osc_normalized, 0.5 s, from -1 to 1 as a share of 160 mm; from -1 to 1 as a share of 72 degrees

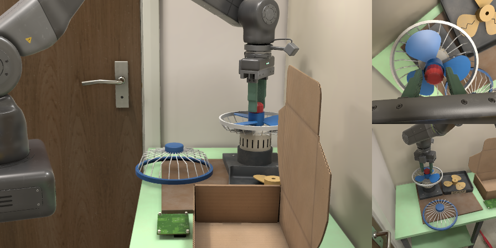R 687 100 173, 0 0 -100, -75 -66 0, 43. Camera 104 -1015 416, 33 92 -23, 94 -33 0

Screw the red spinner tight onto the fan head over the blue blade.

[-0.003, -0.002, -0.003, 0.000, 0.001, 0.829, 0.22]
